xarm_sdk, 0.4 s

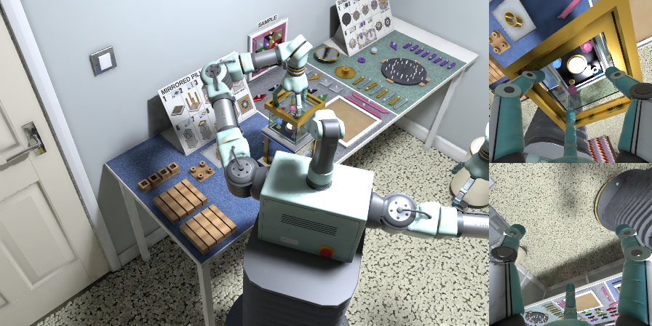R 304 -452 254, 0 0 -100, 0 100 0, 142, tips 0 -82 147, 71 41 147, -71 41 147. L 480 167 299, 1 0 -100, 89 -46 1, 98, tips 0 66 147, 46 -26 149, -45 -26 149. Base. Camera -765 -38 1329, 65 20 -73, 30 -95 1
right.set_servo_cartesian([303.7, -451.6, 254.2, 180.0, -0.1, 180.0])
right.set_gripper_position(850)
right.move_thumb(0.0, -81.9, 146.7)
right.move_index(70.7, 40.8, 146.7)
right.move_middle(-70.7, 40.8, 146.7)
left.set_servo_cartesian([480.2, 167.2, 298.6, 179.7, -0.4, 62.7])
left.set_gripper_position(586)
left.move_thumb(0.0, 66.3, 146.6)
left.move_index(46.0, -25.8, 148.8)
left.move_middle(-45.0, -25.9, 148.7)
base.move(0.0, 0.0, 0.0)

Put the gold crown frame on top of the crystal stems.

right.set_servo_cartesian([303.6, -451.7, 254.2, 180.1, -0.1, 180.0])
right.move_thumb(0.0, -81.8, 146.7)
right.move_middle(-70.7, 40.8, 146.8)
left.set_servo_cartesian([480.9, 166.5, 292.9, 180.1, -0.1, 62.7])
left.set_gripper_position(850)
left.move_thumb(0.0, 88.2, 140.5)
left.move_index(100.0, -48.8, 125.8)
left.move_middle(-100.1, -48.6, 125.6)
base.move(0.0, 0.1, 0.0)
